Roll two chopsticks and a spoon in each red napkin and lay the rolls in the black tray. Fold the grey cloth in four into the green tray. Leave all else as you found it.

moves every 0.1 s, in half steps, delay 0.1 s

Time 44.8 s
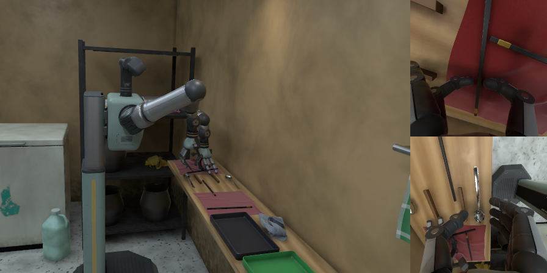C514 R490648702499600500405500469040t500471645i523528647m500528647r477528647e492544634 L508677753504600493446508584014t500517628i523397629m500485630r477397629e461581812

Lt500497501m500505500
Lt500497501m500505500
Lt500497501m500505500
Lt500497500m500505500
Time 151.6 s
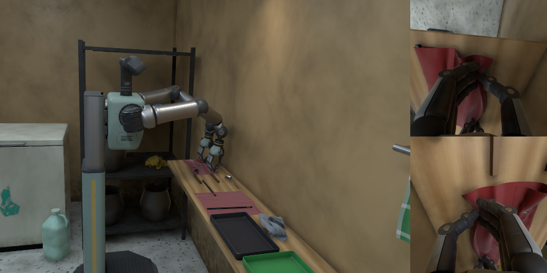C514 R522671755486599496406485470000t500491645i523504647m500508648r477504647e496571697 L508672798486599495594515530000t500509645i523494647m500491647r477494647e453568822

Rt500504498i500498499m500495498r500499499 Lt500495500i500505500m500507499r500505500
R495504496t500509496i500496498m500491496r500496498 L495504497500500500500t500498500i500504500m500506499r500504500
R493500497499500497500t500514493i500494497m500488495r500494497 L492500498501500498500t500494497i500503499m500507497r500502499
R493492497500500496500t500515493 L492494498503500495500t500488495i500505498m500510496r500505498
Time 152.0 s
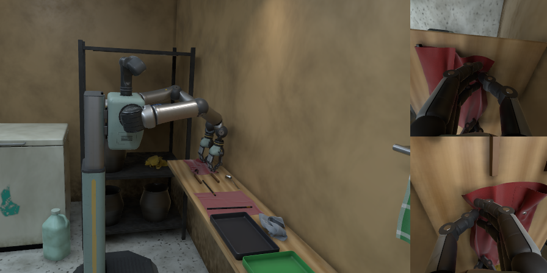C514 R522671755486599496406485470000t500492645i523500646m500508649r477501645e496571697 L507672798486599495594515531000t500508646i523499647m500492649r477499647e453568821

R493484497503500495500 L493486497503500493500t500484493i500506497m500512495r500506497
R493484497503500493500 L493482497501500494500t500485493
R495486496503500495500t500508496 L493486497500500496500m500514494
R496492498m500487494 Lr500502499
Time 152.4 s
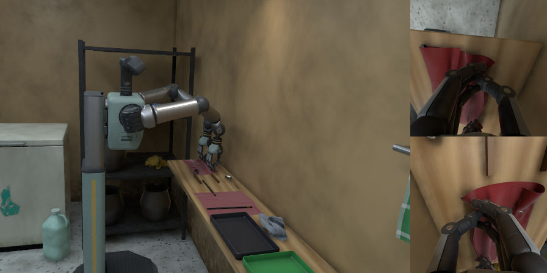C514 R521668754491600497405490469000t500499643i523496644m500509649r477496644e497567693 L506669798491599496595510531000t500501643i523505644m500491649r477504644e450565825

Rt500508496
hold
L499500497
Lt500505502i500491503m500506497r500491503
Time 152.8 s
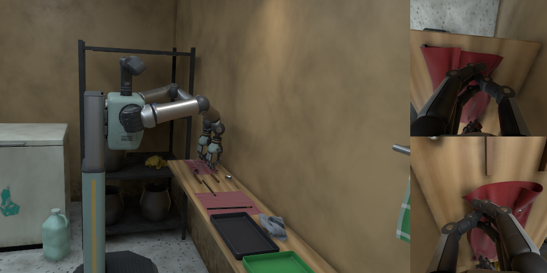C514 R521668754491600497405490470000t500499643i523496644m500510649r477496644e497567693 L506669798491599496595510531000t500501643i523505644m500490649r477505644e450565825

hold
hold
Lt500499500i500498500m500506497r500498500
Lt500499500
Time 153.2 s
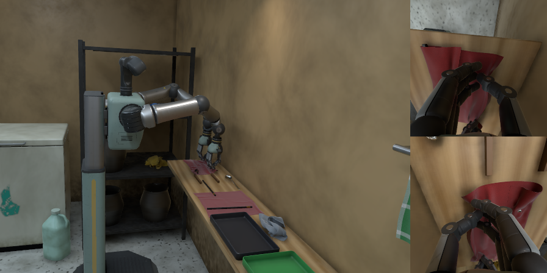C514 R521668754491600497405490470000t500499643i523496644m500510649r477496644e497567693 L506669798491600497595510531000t500505644i523497646m500491648r477498646e450565825

hold
hold
hold
Lr500500501
Lm500505498
Lt500500499
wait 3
Lr500500499
Lt500499499
Lm500505498
L498500499t500499500
R493494497501500498500 L495494497501500498500
R487486494502500496500 L488486497502500496500
R483480494503500495500 L483480494503500495500
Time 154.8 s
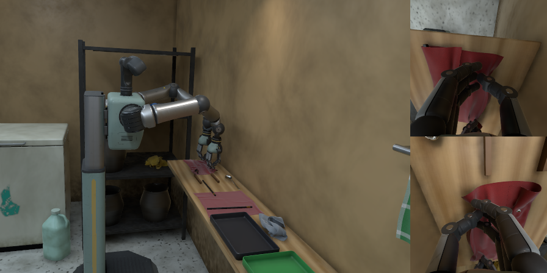C514 R520666754492600498405492470000t500499643i523496644m500510649r477496644e498566691 L505667798492600497595509531000t500505644i523497646m500491648r477497646e448564826

R480478495501500494500 L480478491503500495500
R479478492501500494500 L479478492503500495500
R477480492503500495500 L479482492503500495500
R476482491503500495500 L477484492501500494500
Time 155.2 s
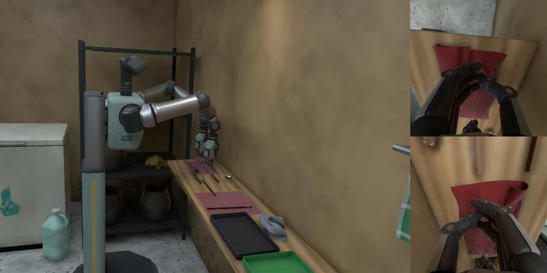C514 R516661753497600499405497469000t500499643i523496644m500510649r477496644e498561686 L501662796496600499595504531000t500505644i523497646m500491648r477497646e444561830

R473484492503500495500 L476484491501500494500
R471486491502500492500t500496502i500508503m500494497r500508503 L472486489503500493500e479484512
R468488489502500492500 L470488488504500491500e479484512
R466488488503500493500t500498501i500506502r500506502 L469490490502500490500e477490516
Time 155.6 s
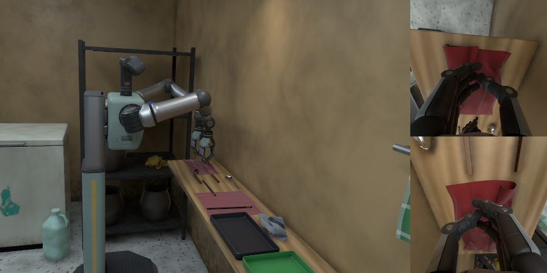C514 R510658751502600501405502469000t500496644i523501646m500509649r477501646e498558682 L496659795502600501595497531000t500505644i523497646m500491648r477497646e438558833

R466490488504500491500t500501500m500493497r500501500 L469490490502500492500
R466492488502500490500t500500501m500494497r500501500 L468492487502500492500
R468496489502500490500t500500501 L470496488504500491500
R469500490503500493500 L471500491504500491500
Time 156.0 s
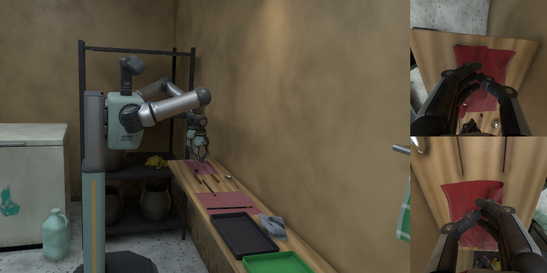C514 R503656749510599503405510470000t500496645i523503646m500509649r477503646e498555679 L489657792509600503595490531000t500505644i523497646m500491648r477497646e433557837

R469504490503500493500t500499500m500495498 L471504491502500492500
R469508490502500490500i500501500e496490500 L471506491502500492500
R469510490502500490500 L471508491504500491500
R469510490502500492500r500499500 L471510491504500491500
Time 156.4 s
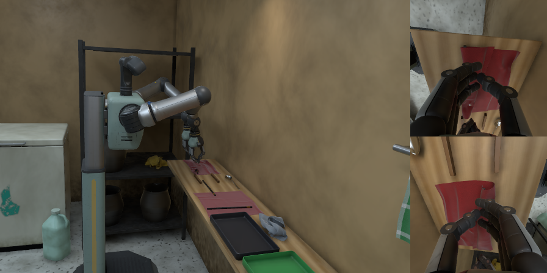C514 R497657747516598505406517470000t500495644i523503646m500509649r477504646e498554678 L484658791516599505594483530000t500505644i523497646m500491648r477497646e430557839

R472512489503500493500t500501500i500499500 L474512490502500492500m500504498
R474516490503500493500i500499500m500495498 L474514490502500492500
R476514491503500493500 L476512491503500493500
R475514492502498492500t500500499 L477512493503500493500
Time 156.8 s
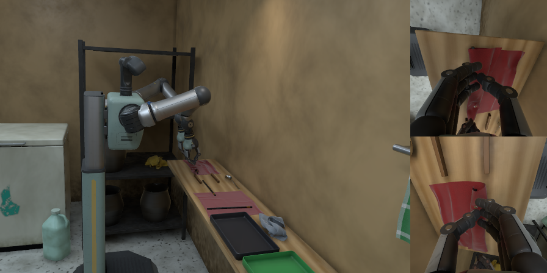C514 R491660745522597508407523471000t500495644i523503646m500509649r477503646e498554680 L478661789522597507592477530000t500505644i523497646m500491648r477497646e429559841

R477516492502500492500 L479514492502500492500t500500499e500500500
R479518492502500492500 L479516492502500492500
R478518494503500493500t500501500 L481516493503500493500
R479520492503500493500 L481516493503500493500
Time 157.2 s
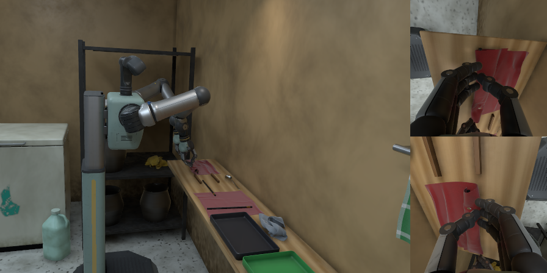C514 R487663744528596509409529471000t500495644i523503646m500509648r477503646e497556684 L474664788528596509591471529000t500506643i523497646m500492648r477497646e430560841

R482518491503500493500 L483516494501500494500t500499500
R485516495501500494500 L485514495501500494500
R486514496500500496500 L486512496503500495500
L493508497
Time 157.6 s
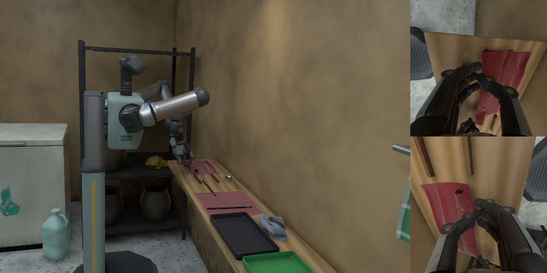C514 R483667743532594510410534471000t500495644i523503646m500509649r477503646e496557688 L471666787532594510589466529000t500506643i523497646m500492648r477497646e431562841

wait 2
Rt500500499
R498502499
hold
Rt500501500
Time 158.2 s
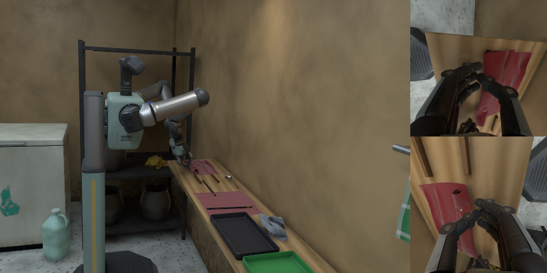C514 R483667743532594510410534471000t500494644i523503646m500508648r477503646e496558688 L471667787533594511589466529000t500505643i523497646m500492648r477497646e431562840

R498502499
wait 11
Rm500496498
hold
hold
hold
hold
hold
hold
hold
Rt500501499
hold
hold
R503496499501506503500 L502496501496494503500
R507488499504514506500 L505488503494486504500
R512482499505518509500 L509484504493482506500
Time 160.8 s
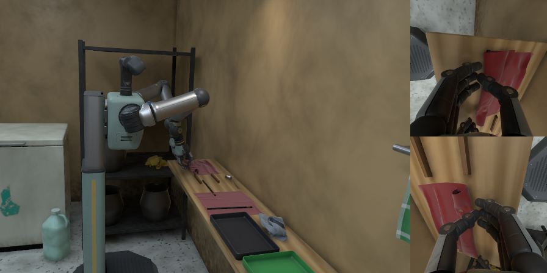C514 R484666744531595510409533474000t500495643i523503646m500508648r477503646e497557686 L472666787531595510589467532000t500505643i523497646m500492648r477497646e430561841

R513480500504520511500 L511482505492480507500
R515480501503522512500t500498500i500502500m500498498r500501500 L513480506489478508500t500502500i500499500m500502498r500499500
R517482501503524512500t500496501i500503500m500500499r500503500 L513480506489476508500t500504501i500497501m500500499r500497501
R518484500504526511500t500492501i500507500m500504499r500507500e500490480 L513484506492474507500t500508501i500493501m500496499r500493501
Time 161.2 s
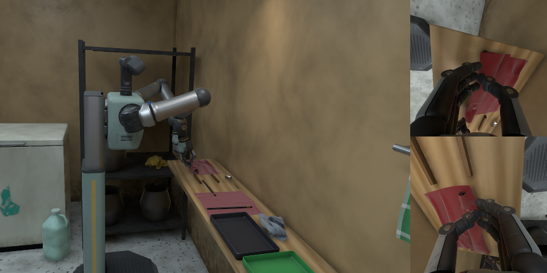C514 R487662744525596508404526488000t500494643i523503646m500508648r477503646e498556682 L474662789525596508585474546000t500506643i523497646m500491648r477497646e428560842

R516488499502526510500t500495501i500504500m500502499r500505500e501494485 L513490506493474506500t500505501i500495501m500498500r500495501
R513492500502526510500t500494501i500506501m500504500r500506501 L513492506493474506500t500506501i500494500m500496500r500494500
R513496500503526508500t500497500i500504500m500502500 L513496506493474506500t500503500i500497500m500498500r500497500
R515498501503528508500t500497500i500504500m500502500r500504500 L513498506491472505500t500503500i500497500m500498500r500496500e501494498
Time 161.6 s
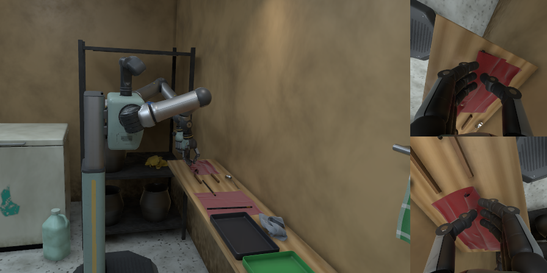C514 R491659744518598506402518510007t500487645i523509647m500512647r477510647e499556677 L477659791518598506573482566007t500513645i523490647m500488647r477491646e427559842

R513498500503530508500t500498500m500502500 L511498505493472506500t500502500i500497500m500498500e504496497
R515498501503530508500i500502500r500502500 L511496505493470506500e504498497
R516498499503530508500t500498500i500502500m500502500r500502500 L511498505493468506500t500502500i500497500m500498500r500498500
R516498499502532505500t500499500i500502500 L513498506494468504500i500498500m500499499
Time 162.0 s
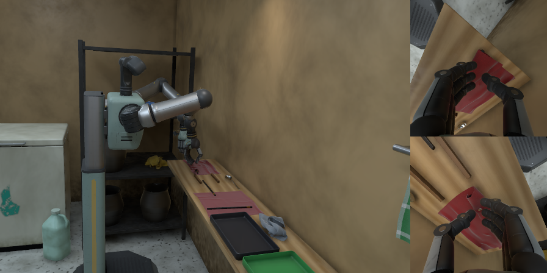C514 R494658744513599504406511532011t500485645i523512646m500514647r477513646e500558675 L480658792513599504557489582011t500515645i523487647m500486647r477488647e428558841

R515498501501534507500t500498500i500502500r500502500 L513498506496468505500i500498500r500498500
R513498502501534507500 L513498506496468505500m500499500
R513500500501534507500i500502500m500501499r500502500e498496499 L513498506496468505500t500502500i500498500m500498500r500498500
R516500499502534505500m500501500e497494501 L511498505496466505500
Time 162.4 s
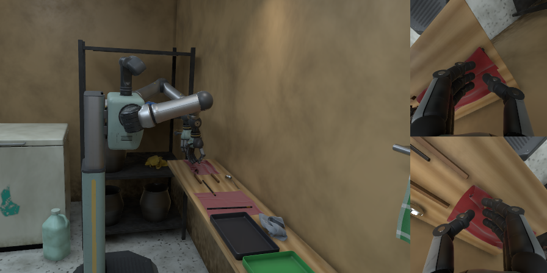C514 R497658745509600503415506553013t500484645i523514646m500515647r477514647e501560675 L482658793509600503538494592013t500516644i523485647m500486646r477486647e429559841

R515498501502534505500t500498500i500502500m500502500r500502500e501500498 L511498505496464505500i500498500m500498500r500498500
R515498501500534504500e502506501 L513500506496466505500t500501500
R515500501500534504500t500498500i500502500m500502500r500502500e498498504 L513500506496466505500t500502500i500498500m500498500r500498500
R515500501500534504500e498498504 L513500506498464504500
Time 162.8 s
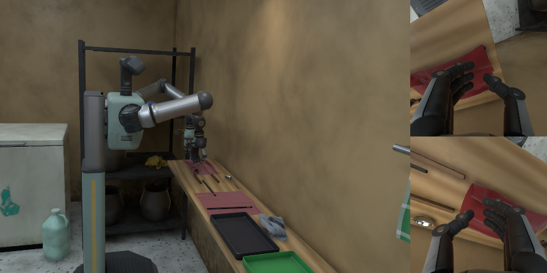C514 R501657745505600501432503573016t500482645i523516646m500516647r477516647e501560675 L485657795505600501513498599017t500518645i523483647m500484646r477484647e431560840

R515498501500536504500t500498500i500502500m500502500r500502500e501504503 L512498503498464504500t500502500i500498500m500498500r500498500
R513500500500534504500e501504503 L512500503498466504500
R515500501500534504500t500498500i500502500m500502500r500502500e498496504 L514500504498466504500t500502500i500498500m500498500r500498500
R514502502499534502500 L514500504499466502500i500499500
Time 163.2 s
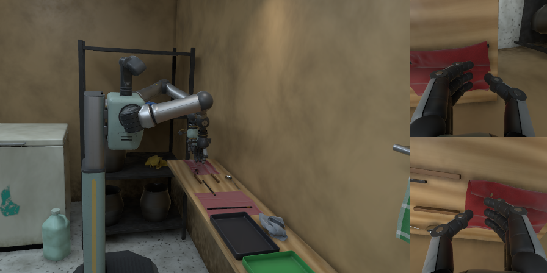C514 R505657745501600500457500590020t500480645i523518646m500518647r477518647e501560676 L489657796501600500482500598021t500520645i523481647m500481646r477482647e433561839

R512500503499534502500t500498500i500502500m500502500r500502500 L511500505499466502500t500502500i500498500m500498500r500498500
R513500502500534500500e497498505 L512500503499466502500i500499500m500499500
R513502502500532500500t500498500m500502500e494486508 L513500502500468500500t500502500i500499500m500499500r500498500e508498493
R514502502500532500500i500501500r500501500e496492509 L513502502500468500500i500499500r500499500e507488490
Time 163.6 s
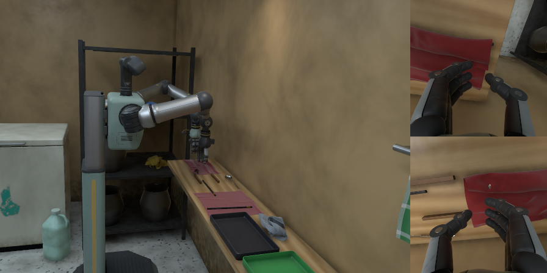C514 R508657746500600500478500598024t500479645i523520647m500520647r477520647e501560677 L491657798500600500460500592024t500521645i523480647m500480647r477480647e435562838

R514500502500532500500i500501500r500501500 L512502503500468500500m500499500r500499500e507484490
R514502502500534500500 L512502503500466500500i500499500e505492494
R514504504501534498500t500499500i500501500m500501500r500501500 L514502502501464498500t500501500i500499500m500499500r500499500e507500494
R514504504501534498500r500501500 L514504504500464500500m500499500
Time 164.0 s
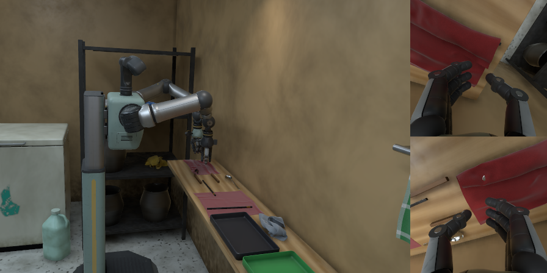C514 R511657747500600499504501600026t500477645i523521647m500521647r477521647e500560678 L494657798500600500438500579026t500523645i523479647m500479647r477479647e436560836

R514504504500536500500t500499500i500501500m500501500r500501500 L514504504500464500500t500501500i500499500m500499500r500499500
R514506504500536500500t500499500i500501500m500501500r500501500e497496507 L514504504501462498500t500501500m500499500
R512506503501536498500t500498500i500502500m500501500r500501500e495492511 L514506502501464498500t500502500i500499500m500499500r500499500
R514504504501536498500i500501500m500501500r500501500e498502508 L514506502500464500500i500499500m500499500r500499500
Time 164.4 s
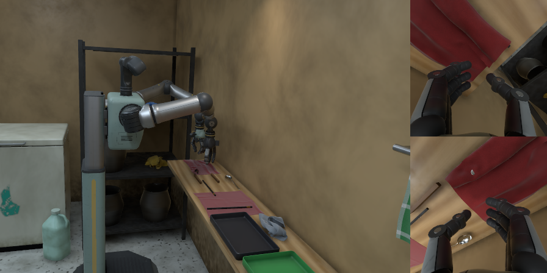C514 R515658749500600500534500594028t500476645i523522647m500522647r477522647e500561680 L498658800500600500417500555028t500524645i523478647m500478647r477478647e438562835

R514506502500534500500i500501500m500501500r500501500e502512505 L514506502500464500500i500498500m500499500r500499500
R514506502500534500500r500501500e502512505 L514506502501464498500i500499500m500499500r500499500
R514508504501534498500t500499500i500501500m500501500r500501500e501512507 L512508503499464497500t500501500i500499500m500499500r500499500
R512508503501534498500r500501500 L512508503498466499500m500499500r500499500
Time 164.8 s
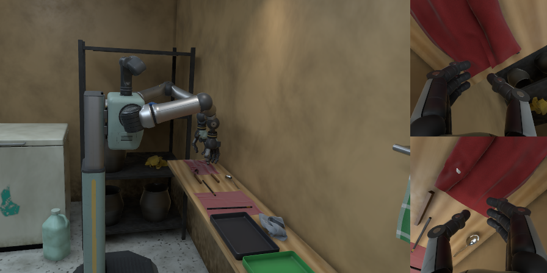C514 R518659750500600500558500582031t500475645i523523647m500523647r477523647e500564682 L502659801501600501405500530031t500525645i523476647m500477647r477477647e440564834

R512508503501532498500t500499500i500501500m500502500r500501500 L512508503500466500500t500501500i500499500m500498500r500498500
R514508502501530498500t500499500i500501500m500501500r500501500 L513508502501468498500t500501500m500499500r500499500
R514508504501528498500t500499500i500501500m500501500r500501500 L513508502501472498500t500501500i500498500m500499500r500499500
R510508502500528500500t500499500i500501500r500501500 L513508502500472500500t500501500
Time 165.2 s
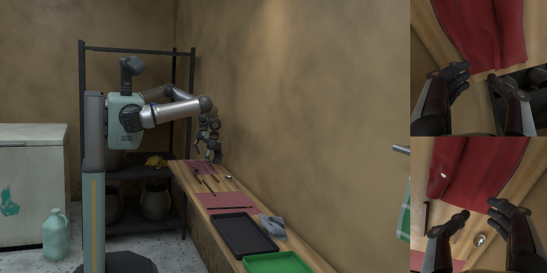C514 R522661751501600500576499565033t500474645i523524647m500525647r477524647e501567683 L505661802501600500400501505033t500526645i523476647m500475647r477475647e442567833

R510510502500526500500t500499500i500501500m500501500r500501500 L511510501498474499500t500501500m500499500r500499500
R510510502503522499500t500499500i500501500r500501500 L511510501498476499500t500501500
R510510502503520499500t500499500i500501500m500501500r500501500 L510510502501480498500t500502500m500499500r500499500
R511510501500518500500t500499500i500501500m500501500r500501500 L508510502501482498500t500501500m500499500
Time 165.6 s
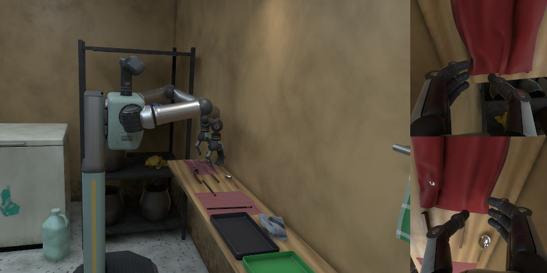C514 R524662752501600500586499551034t500473645i523525647m500525647r477525647e501569684 L507663802501600500401501488035t500527645i523474647m500475647r477475647e443569833

R508510502500514500500 L508510502500486500500
R507512503500512500500 L508512502500488500500e508502493
R507514503501510498500 L507514499500490500500e508502493
R506518501501508498500 L505516498500492500500
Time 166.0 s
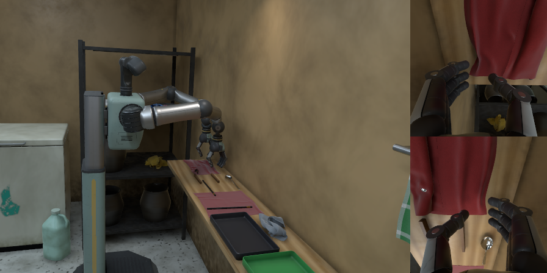C514 R526665752501600500592499540036t500472645i523526647m500526647r477526647e501572686 L510665803501600500403502475036t500528645i523474647m500474647r477474647e445570831

R504518500500508500500 L504520500500492500500
R504518502500506500500 L504518500500492500500
R504514502500504500500 L503514499500494500500
R503508499500504500500 L503508499
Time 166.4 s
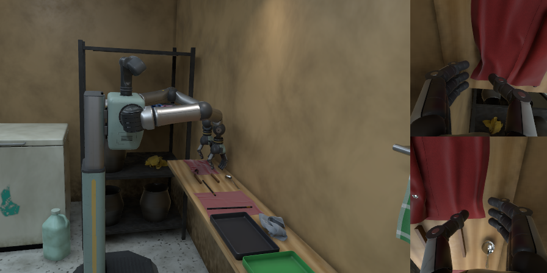C514 R528668753501600500594499535036t500472645i523526647m500526647r477526647e501575687 L511669803501600500405501470036t500528645i523474647m500474647r477474647e447573831

L500502500501500498500
hold
R496502498
hold
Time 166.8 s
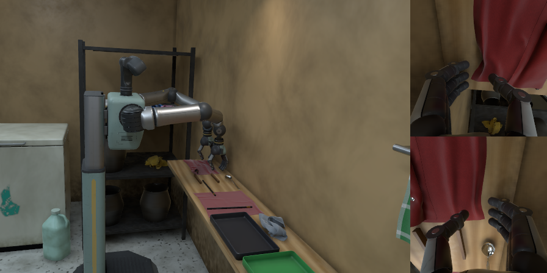C514 R528669753501600500594499534036t500472645i523526647m500526647r477526647e501575688 L511670803502600501405502469036t500528645i523474647m500474647r477474647e446573831

R496504498 L497504496
R495508497 L497508496
R493512497 L497512496
R493514497 L496514498
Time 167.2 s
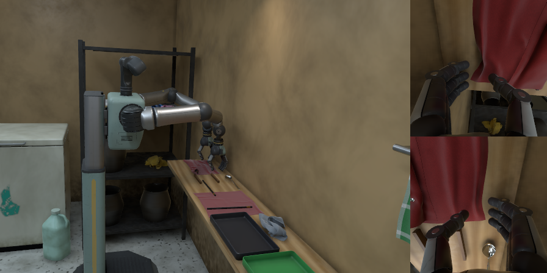C514 R528670753501600500594499534036t500472645i523526647m500526647r477526647e501576687 L511670803502600500405502469036t500528645i523474647m500474647r477474647e446573831

R493512497 L495514497
R494510495e500500500 L495510497
Re499498502
L499504497
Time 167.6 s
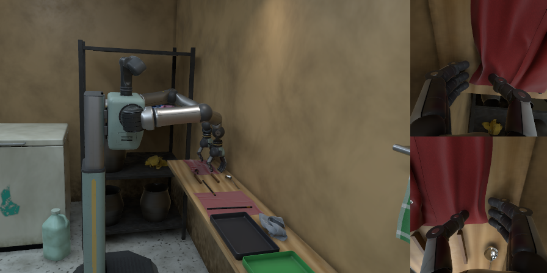C514 R527672753501600500594499534035t500473644i523526647m500526647r477526647e501576687 L511673803502600501405502469036t500527645i523474647m500474647r477474647e447575831

Rt500498501
Lt500502501
Rt500500501i500498500m500498500r500498500 Lt500499501i500502500m500502500r500502500
R496506498t500502499m500498499r500498499 L496504498t500498499i500502499r500502499
R495506497t500506499i500496499m500496499r500496499 L495504497t500494499i500504499m500504499r500504499
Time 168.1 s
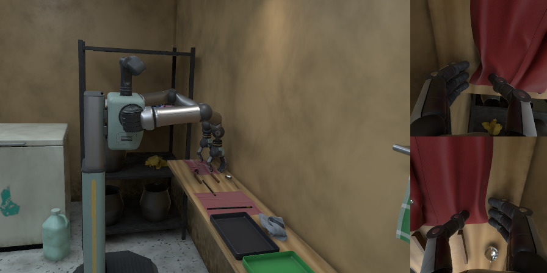C514 R526672753501600500594499534034t500474645i523525647m500526647r477525647e501576687 L511673803501600500405501469035t500527645i523475647m500475647r477475647e447575831

R495506497t500500501i500498500m500498500r500498500 L495504497t500491498i500506499m500505499r500506499
R493506497501500498500t500503501i500495500m500496500r500496500 L495504497t500494499i500504499m500504499r500504499
R493504497t500500501i500499500m500499500r500499500 L493502497t500492498i500505499m500505499r500505499
R493504497t500505499i500497499m500497499r500497499 L493502497501500498500t500493498i500505499m500505499r500505499
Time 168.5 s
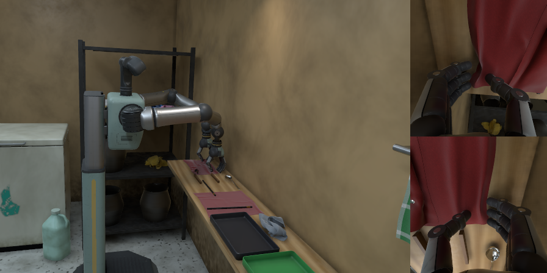C514 R526672752502600500594498534027t500477644i523523647m500523646r477522646e501576686 L510673802501600500405502469024t500520643i523480646m500479646r477480646e446575831

R493506497t500508498i500495499m500495499r500495499 L493502497
R491504496t500508498i500495499m500495499r500495499 L493500497t500495500i500504500m500504500r500504500
R491504496501498498500t500507498i500495499m500495499r500495499 L491500496t500496500i500503500m500503500
R491502496t500505498i500496499m500496499r500496499 L493500497501500498500i500503500m500503500r500503500
